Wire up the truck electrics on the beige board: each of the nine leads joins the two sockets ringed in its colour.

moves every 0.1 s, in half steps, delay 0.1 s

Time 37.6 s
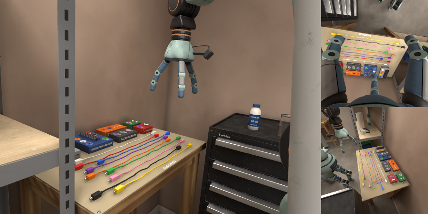C511 R514520417500600500418500442142t500418647i571541647m429541647e559437345

hold
B503498503
B509493511
B518486522
B527480532
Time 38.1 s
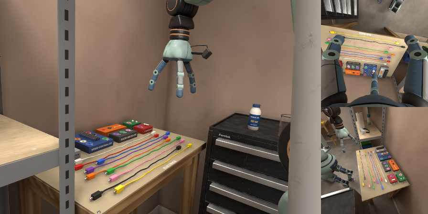C511 R513519418500600500420500441142t500418647i571541647m429541647e559437347

B535475540
B541472546
B544470550
B545469551
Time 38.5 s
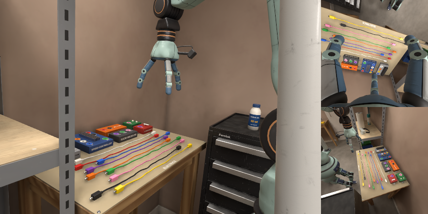C511 R502520431500600500428500431142t500418647i571541647m429541647e557437364

B544469551
B541471548
B536475542
B530479535
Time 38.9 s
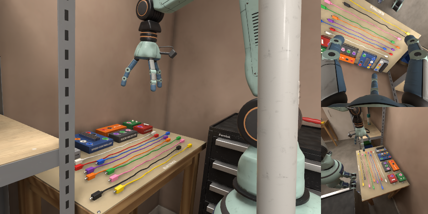C511 R487520444500600500439500421142t500418647i571541647m429541647e551437385

B522484526
B513490516
hold
hold
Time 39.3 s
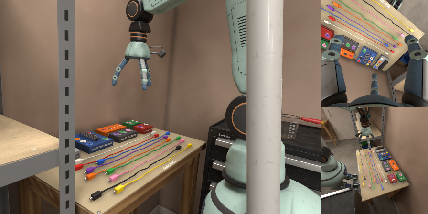C511 R479520449500600500445500417142t500418647i571541647m429541647e547437396

R507502514505500497500t500502500i498499500m502499500 B500500500
R511506540509500495500t500512500i490494500m510494500
R515514561513500490500i490494500m510494500
R520518570521500486500t500510499i491495499m509495499
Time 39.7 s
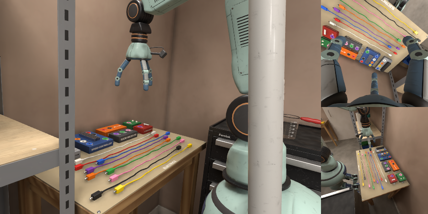C511 R481521454503600504445505417134t500425647i565537647m435537647e546438397

R525522577528498482500t500507499i491495499m509495499
R527528587535498477500t500506500i490495500m510495500
R525534590537500476500t500506500i489494500m511494500
R523540591540500476500t500506500i489494500m511494500
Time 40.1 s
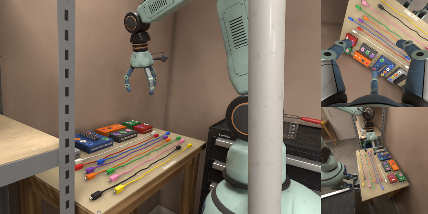C511 R487526472518595525448531420110t500435646i553531647m447531647e540440402

R524544587540498476500t500507500i490494500m510494500
R524546584537498476500t500508500i490494500m510494500
R522546577532498480500t500508500i490494500m510494500
R520544568527498486500t500509500i490494500m510494500
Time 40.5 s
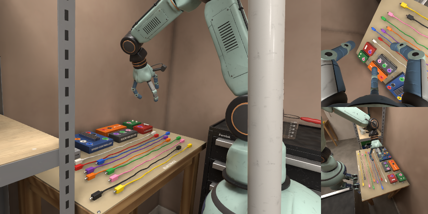C511 R492535492533581549456559432085t500444646i541524647m459524647e532444409

R517538555522498489500t500509500i490494500m510494500
R513528541515498491500t500510500i490494500m510494500
R506514521t500512500i490494500m510494500
Rt500512500i490494500m510494500
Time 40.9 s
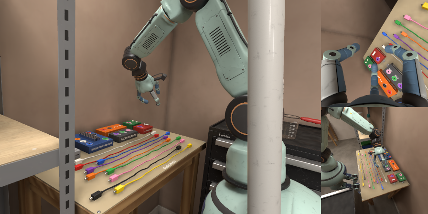C511 R496542503538571559462570440060t500455646i530517647m470517647e526449416

R500500500t500512500i490494500m510494500
R500500500t500512500i491495500m509495500
Rt500512500i495497500m505497500
Rt500512500i497498500m503498500
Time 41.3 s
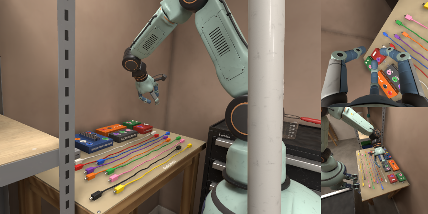C511 R496542503538571560462571440033t500470647i519511647m481511647e525449416

R500502500t500505498i491495496m509495496
R501512498t500502500i499499500m501499500e500512500
R501526498t500506498i492495496m508495496e501528498
R503538500t500517493i483490489m517490489e501544498
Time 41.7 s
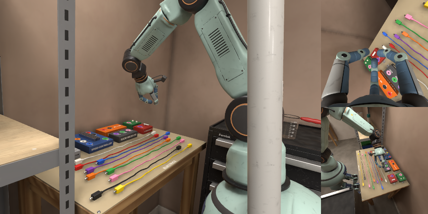C511 R496544503538571560462571440020t500478646i514508645m486508645e525450416

R503544500t500501501i502501501m498501501e500548500
R500550500t500497503i508505504m492505504e497548500
R497546500e497546500
R499540502e500544500
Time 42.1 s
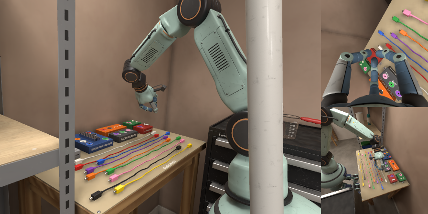C511 R496555503538571560462571440016t500482646i513507645m487507645e525460416

R500536500e500542500
R500542500e499542502
R500540500e497540500
R499536502e500538500
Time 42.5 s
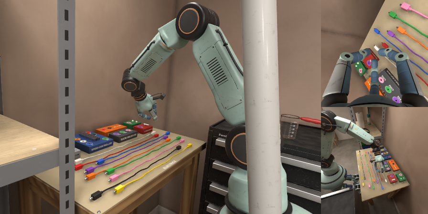C511 R496564503538571560462571440022t500481647i516509646m484509646e525469416

R499538502e497540500
R500542500e496542502
R500540500e497540500
R500538500e498538499
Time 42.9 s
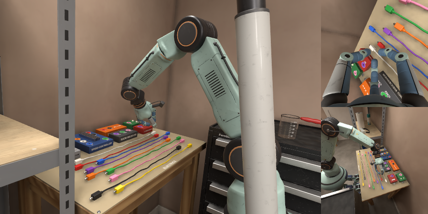C511 R496573503538571560462571440022t500481647i516510646m484509646e525480416

R500530500e501536498
R500518500e504526495
hold
hold
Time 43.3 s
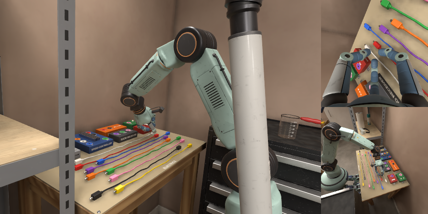C511 R496578503538571560462571440022t500481647i516510646m484509646e525485416

R500500500
hold
hold
R509510508500502500500
R517518517
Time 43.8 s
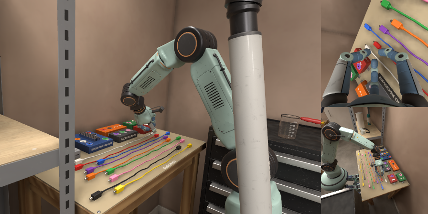C511 R496577503538571560462571440022t500481647i516510646m484509646e526485416

R522524521500502500500
R520526519500504500500
R516528515
R510526510
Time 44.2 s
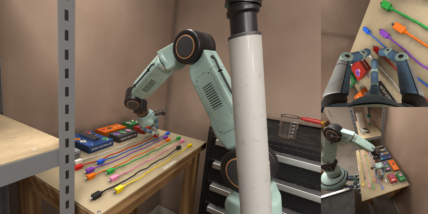C511 R500582507539571559461571441022t500481647i516510646m484509646e525487419

R506520505
R503514503t500505499i496498500m504498500
R502510501
Rt500504500m504498500
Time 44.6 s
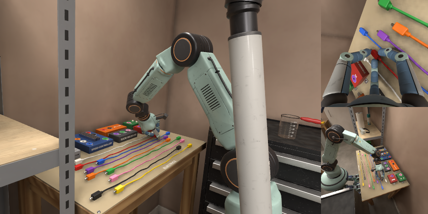C511 R502586509539571559460571441021t500482647i516508646m484509647e524489421

Rt500504499i495499498m505498498
R500504503t500508497i490496495m510495495
Rt500512494i484493491m516492491
Rt500512493i482492490m518491489
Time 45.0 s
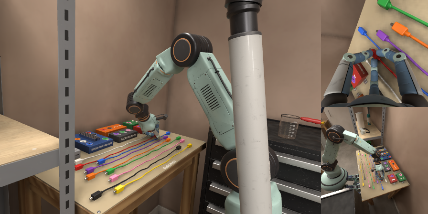C511 R502587509539571559461571441011t500488645i513505645m487506646e523489421

Rt500511494i482493490m518491489
hold
Rt500509495
hold
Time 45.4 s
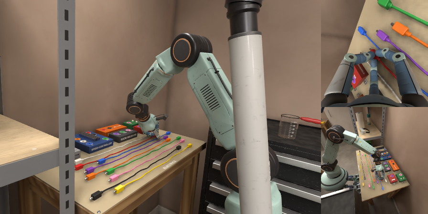C511 R502587509539571559461571441007t500492644i512504645m488504645e523489421

hold
R500498500
R498492499
R494474501
R489454501496502502500t500508496i482493490
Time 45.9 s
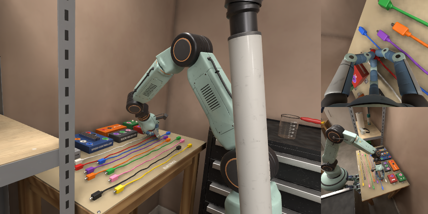C511 R502586509539571559460571441006t500493643i512504645m488504645e524489421

R475446503484508510500
R459448503474516520500
R443456503467520527500
R435466504463522532500t500505497m519493489
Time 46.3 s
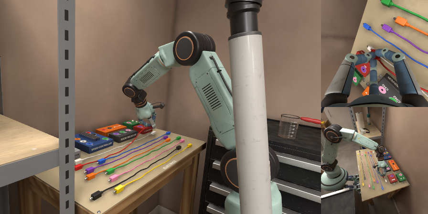C511 R495575509536582545449558436005t500495643i512503645m488504645e525488420

R432474504460522537500
R432482504460522540500i481494489m519494489
R437488505461522541500
R439494505465524543500
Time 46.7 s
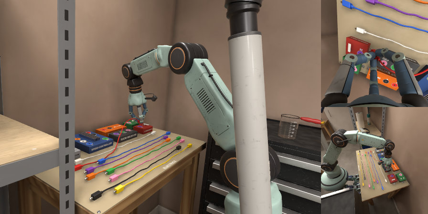C511 R479570508515598514427521435005t500495643i512503645m488504645e522494429

R441496503466524545500m520494489
R438496501468524546500
R436498499469526547500
R434502498472526550500
